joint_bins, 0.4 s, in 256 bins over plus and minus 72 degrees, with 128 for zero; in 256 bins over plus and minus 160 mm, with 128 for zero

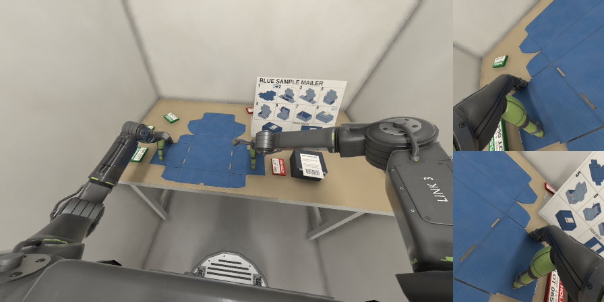R joints 90 19 -120 85 -126 53 -92, 562 -63 20, -7 0 -100, 100 0 -7, 96, tips 15 -12 123, 21 106 124, 4 109 125, -13 107 122, -28 104 102. L joints 30 39 -17 83 39 -70 7, 565 367 19, -6 0 -100, -100 2 6, 96, tips 15 12 123, 21 -106 124, 4 -109 125, -13 -107 122, -28 -104 102. Torso joints 417. Base. Head 7 49. Camera 101 11 583, 65 8 -75, 12 -99 0

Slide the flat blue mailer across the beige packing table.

129 135 127 156 114 141 148 255 128 128 128 128 128 128 128 127 128 128 128 128 128 128 128 104 139 138 156 131 125 139 255 128 128 128 128 128 128 128 130 129 128 128 128 128 128 128 128 128 128 128 128 128
